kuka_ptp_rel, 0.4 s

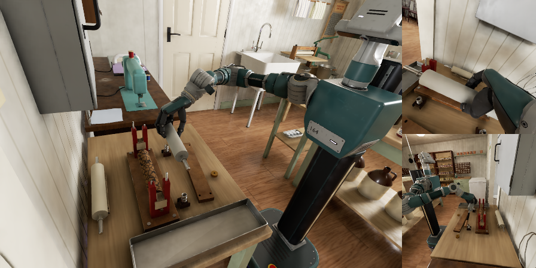R joints 65 70 -60 113 -117 54 -127, 575 -225 941, 17 31 -94, 99 -4 17, 37, tips 15 20 124, 23 72 125, 7 72 125, -10 43 56, -22 41 51. Torso joints 598. Base. Camera 765 343 1339, -40 -74 -55, -90 42 10

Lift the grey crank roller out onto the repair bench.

PTP_REL {A1 -0.13, A2 -2.92, A3 -3.01, A4 -6.73, A5 16.02, A6 17.55, A7 -2.37}
GRIP(22.1)
SET_thumb({thumb_x 0.0, thumb_y -1.0, thumb_z 0.5})
SET_middle({middle_x -0.3, middle_y 1.1, middle_z 1.0})
